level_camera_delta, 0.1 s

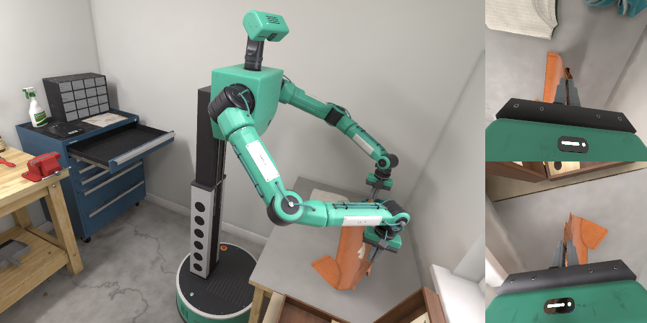R 552 707 667, 0 100 0, -92 0 40, 5. L 739 706 1070, -1 100 1, 91 1 -41, 4. Base. Camera 1740, 5 47 88, 99 -10 0

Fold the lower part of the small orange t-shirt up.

R502492498499500499502 L501492498500500500496 B500500500
